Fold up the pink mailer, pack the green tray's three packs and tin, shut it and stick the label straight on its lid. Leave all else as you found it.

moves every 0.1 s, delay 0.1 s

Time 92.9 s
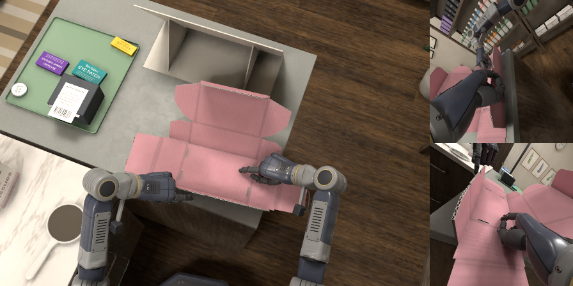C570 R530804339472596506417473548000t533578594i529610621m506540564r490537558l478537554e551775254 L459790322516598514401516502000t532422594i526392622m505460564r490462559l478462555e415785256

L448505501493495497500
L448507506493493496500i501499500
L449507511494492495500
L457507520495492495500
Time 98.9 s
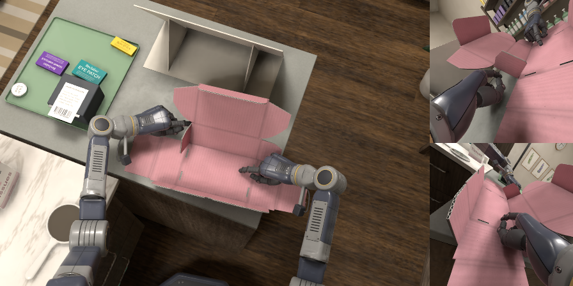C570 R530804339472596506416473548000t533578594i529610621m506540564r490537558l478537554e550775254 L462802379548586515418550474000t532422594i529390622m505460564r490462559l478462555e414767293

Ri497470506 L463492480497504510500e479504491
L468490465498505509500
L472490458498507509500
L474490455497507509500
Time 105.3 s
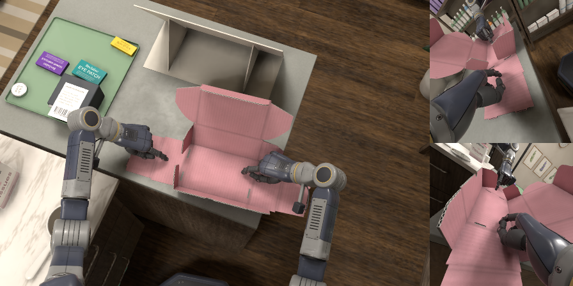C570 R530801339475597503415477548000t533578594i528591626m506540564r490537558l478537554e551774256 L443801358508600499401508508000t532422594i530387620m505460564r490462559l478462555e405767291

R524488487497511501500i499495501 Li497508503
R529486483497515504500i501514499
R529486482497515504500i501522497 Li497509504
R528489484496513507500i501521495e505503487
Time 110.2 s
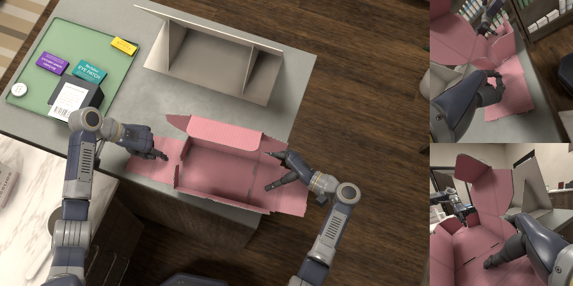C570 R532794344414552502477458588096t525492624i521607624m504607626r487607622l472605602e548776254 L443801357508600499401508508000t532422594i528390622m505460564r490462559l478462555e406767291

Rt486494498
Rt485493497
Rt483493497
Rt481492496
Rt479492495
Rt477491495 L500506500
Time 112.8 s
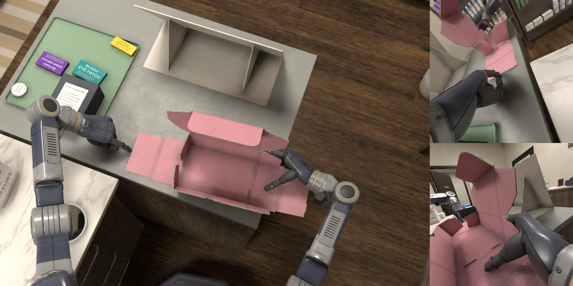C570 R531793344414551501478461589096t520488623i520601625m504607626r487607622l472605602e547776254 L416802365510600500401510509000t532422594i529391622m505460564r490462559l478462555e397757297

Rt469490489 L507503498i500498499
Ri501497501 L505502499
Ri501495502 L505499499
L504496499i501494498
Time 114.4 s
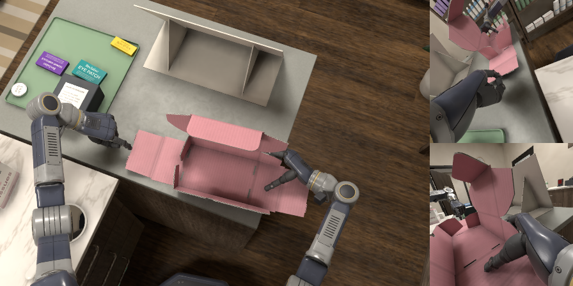C570 R531793344414552501478461589096t520486623i521598626m504607626r487607622l472605602e548776254 L419794364510599499401510509000t532422594i528394623m505460564r490462559l478462555e398758297

L535496490499500488500i502486494
Rt472498494 L540494488498501487500i503485494e510514491
Rt473501495i501500500 L536487489499500488500i502489494e508512492
Rt473503496i500501500 L529479490499500489500i500501501
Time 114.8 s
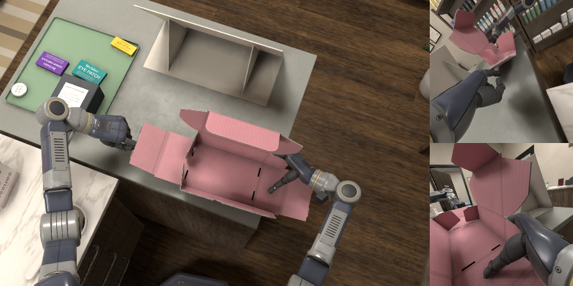C570 R532793344415552500477461589096t519479620i521597627m504607626r487607622l472605602e548776254 L434791360528596497404528509000t532422594i530383618m505460564r490462559l478462555e402763293

Rt473504497i500506499 L525474490499500492500i499507503
Rt472505497i500507498 L525472490500500496500i498510505
Rt472507497i500507498 L528473490500500498500
Rt472508497i500505498 L530477490i499504502
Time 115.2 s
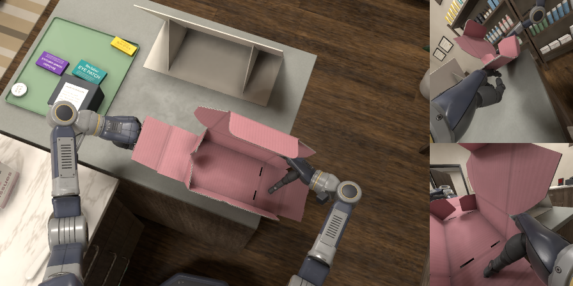C570 R533793344415552500477462589096t519480620i521603625m504607626r487607622l472605602e548776254 L446779355537593497407537509000t532422594i529389621m505460564r490462559l478462555e406766292

Rt471510497 L530486488500500501500
Rt471511498 L527496487500500503500
Rt473512499i500502500 L518501491500500503500
Rt474512499 Li501500499
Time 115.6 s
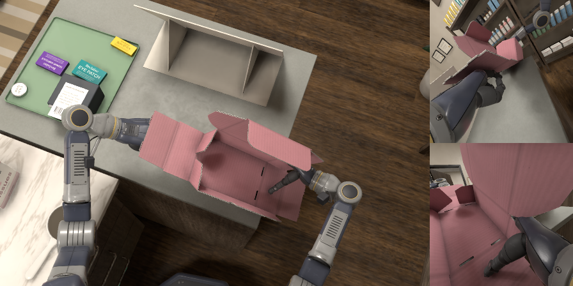C570 R533793343414552500477462589096t518481621i521603625m504607626r487607622l472605602e548776254 L458774350535594497407535508000t532422594i528392622m505460564r490462559l478462555e410769290

Rt475513499
Rt475514500 Li501499499
Rt476515501 L499500500
Rt477516501 Li500499500
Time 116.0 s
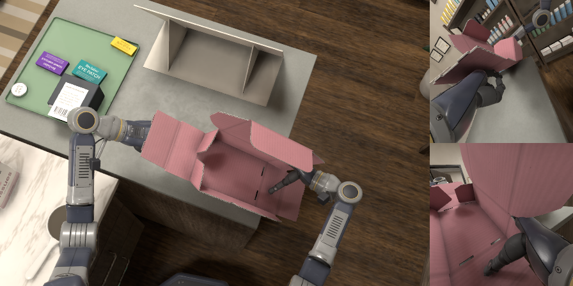C570 R533793343414552500477462589096t519482621i521606624m504607626r487607622l472605602e548776254 L459774350534594497406534508000t532422594i529392622m505460564r490462559l478462555e410769290

Rt478516501 L497502501
R492510500t476517501 L490507503500499500500i500499500
R491510501 L485511505i500498499
R490509501t477518502 L483513506500499500500
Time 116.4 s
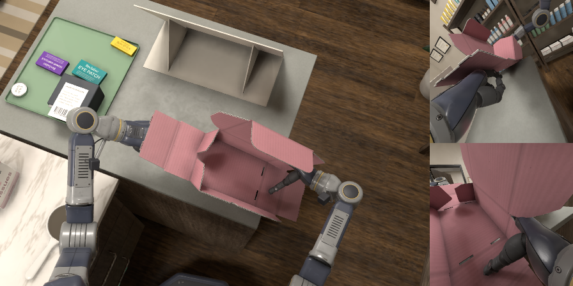C570 R533793343415552499476462589096t519482621i521606624m504607626r487607622l472605602e548775255 L457776350534594497406534508000t532422594i529391621m505460564r490462559l478462555e409769290

Rt478520502 L483513506500499501500
Rt479521503 L483512506500499501500i500500501
R491509501t479522503 L484511506500499501500i500501501
Rt479523503 L484512506500498501500
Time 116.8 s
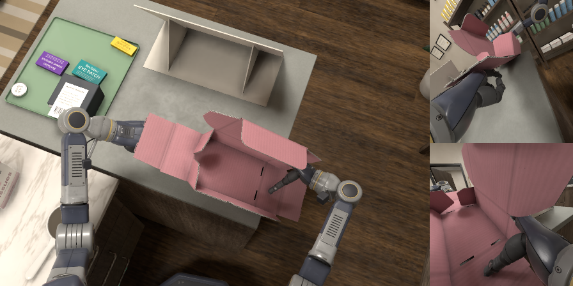C570 R533793343415553499475462589096t519482621i521606624m504607626r487607622l472605602e548775255 L450781353533594498406533506000t532422594i529389621m505460564r490462559l478462555e407769289

R490509501t479524503 L483512506500498501500
Rt479525503 L482511505500499502500
R490509501t480526503 L482511505500499502500
Rt480527504 L483511505500499502500
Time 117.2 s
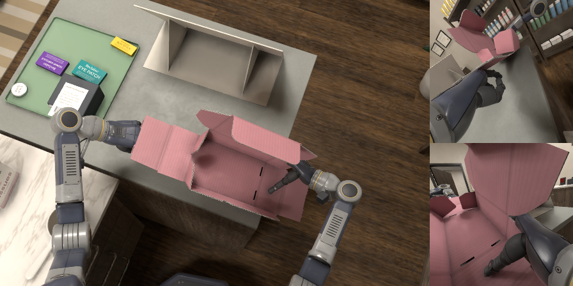C570 R532793343415553499475462589096t518481621i521606624m504607626r487607622l472605602e548775255 L442786355531595499405531504000t532422594i529391622m505460564r490462559l478462555e405768289

R490509502t480528504 L483511505500499502500
R489508502t481529504 L482511505500498502500
Rt481530504 L485509505500498502500
Rt481532504 L492505503
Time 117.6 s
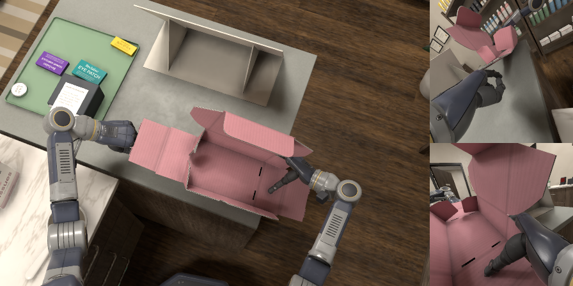C570 R532793343415553499475462589096t517481621i521606624m504607626r487607622l472605602e548776255 L435791357528596499404528502000t532422594i529391622m505460564r490462559l478462555e402767290

Rt481532504
Rt481532504
Rt481531503
hold
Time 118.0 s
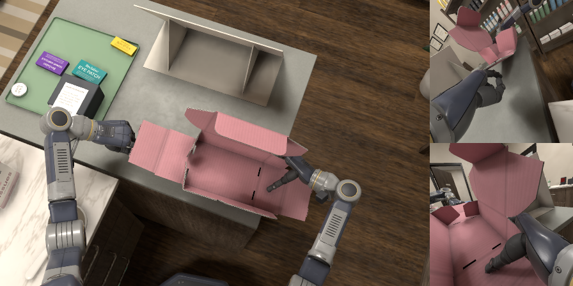C570 R531793344415553499475462589096t517495625i521606624m504607626r487607622l472605602e548776255 L434791358528596499404528502000t532422594i529391622m505460564r490462559l478462555e402767290

Rt482512498 L499500500i500499499
Rt484500497 L499499499
Rt485492497i501500500 L499499499
Rt485488496
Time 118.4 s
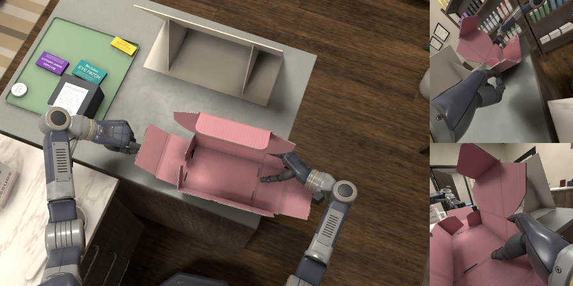C570 R530794344414552501476459588079t513513627i521606624m504607626r487607622l472605602e547776254 L433792358528596499404528502000t532422594i529391621m505460564r490462559l478462555e402767290

Rt486483495i501499500 L500500500i500499500
Rt486480495i500497501
Rt487477494i500496501
R499507498t487474493i500495502
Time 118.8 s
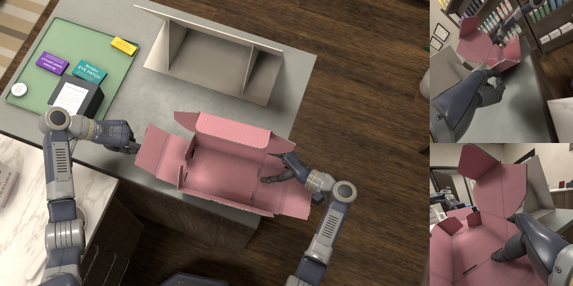C570 R530793345414551502477458588081t513509627i521604624m504607626r487607622l472605602e547776254 L433792358528596499404528502000t532422594i529390621m505460564r490462559l478462555e402767290

Rt488472491
Rt488469490i499496501
Rt488469488
Rt486470487i499500500
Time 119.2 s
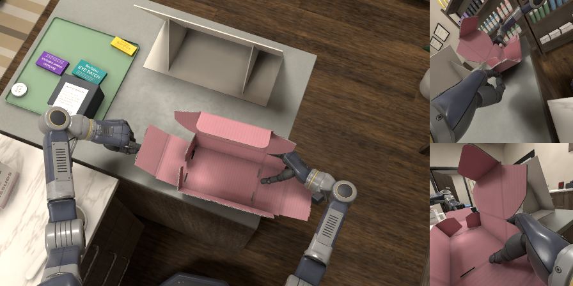C570 R529793345414551502477458588087t516501626i521599626m504607626r487607622l472605602e547776254 L433792358528596499404528502000t532422594i529390621m505460564r490462559l478462555e402767290

Rt486472487i500503499
Rt484475487i500504499
Rt484478488
Rt482481488i501503499
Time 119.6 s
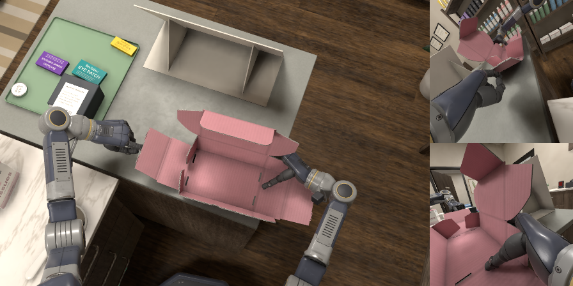C570 R529793345414551502477459588096t521486623i520602625m504607626r487607622l472605602e547776254 L433792358528596499404528502000t532422594i529390621m505460564r490462559l478462555e402767290

Rt479484489i501503499
Rt477485489
Rt476487490i500502499
Rt475488490 Li499500500
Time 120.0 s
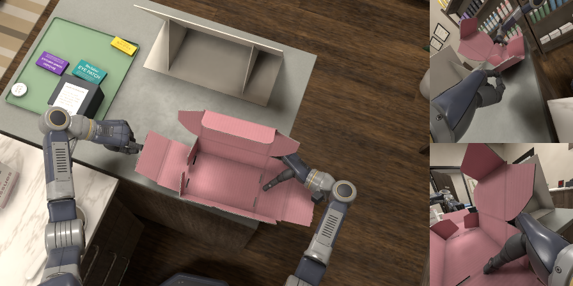C570 R529793345414551502477460589096t520484622i521605624m504607626r487607622l472605602e547776254 L433792358528596499404528502000t532422594i528390621m505460564r490462559l478462555e402767290

Rt475489491i500499500
Ri500498501
Rt475490491i500496501 L503499499500501500500
Rt475491492i500495502 L508498497500502499500i501500500
Rt475492492i499494502 L513497495500503499500
Rt474493492 L515496494500504498500
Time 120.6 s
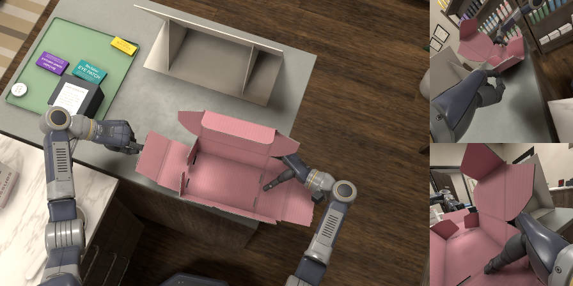C570 R529793345414551501477460589096t519484622i521601625m504607626r487607622l472605602e547776254 L435791357529596499404529503000t532422594i528390621m505460564r490462559l478462555e403767290

Rt474494493i499496501 L515495494500504498500
Rt472495492i500499500 L515493493500503497500
L515491492500503496500
Rt472496492i501501499 L516489491500502495500
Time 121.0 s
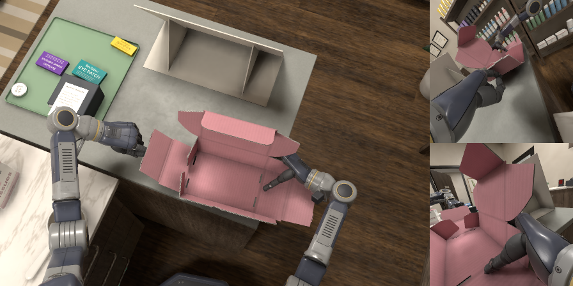C570 R529793345414551501477460589096t519485622i520597627m504607626r487607622l472605602e547776254 L441789354533594497406533508000t532422594i529391622m505460564r490462559l478462555e405768289

Rt472496492i500502499 L514489492499500496500
Ri500501500 L508493496499500497500
Rt472497493i500501500 Li501498499
Rt473497493 L501500500500500500500
